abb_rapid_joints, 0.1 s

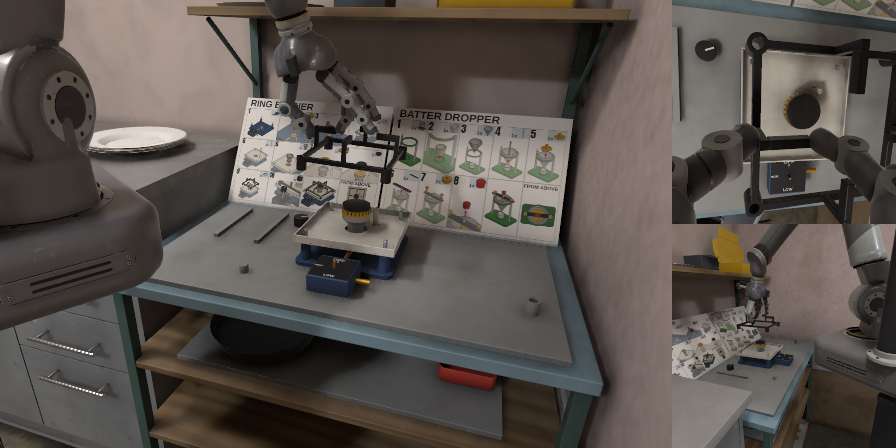R joints -39 11 -23 118 -18 41 70, 570 125 1057, 33 -5 -94, 49 -84 22, 38, tips 0 -31 175, 30 94 176, 0 30 178, -30 98 175. Torso joints 769. Base. Camera -9 -561 1231, 61 68 -39, 75 -66 2
MoveAbsJ [-38.9,10.9,-22.5,117.8,-17.8,40.5,70.2], vmax, fine, tool0;
g_MoveTo 38.5;
Set_thumb [0.0,-31.4,174.7];
Set_index [30.3,94.3,176.1];
Set_middle [0.0,30.3,178.2];
Set_ring [-30.3,98.2,175.3];
Set_torso [769.3];
Set_base [0.0,0.0,0.0];

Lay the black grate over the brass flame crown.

MoveAbsJ [-38.9,12.5,-22.7,118.7,-17.7,37.3,72.0], vmax, fine, tool0;
g_MoveTo 23.4;
Set_thumb [0.0,-9.4,167.0];
Set_index [30.3,94.2,176.2];
Set_middle [0.0,-6.1,162.4];
Set_ring [-30.3,98.4,175.2];
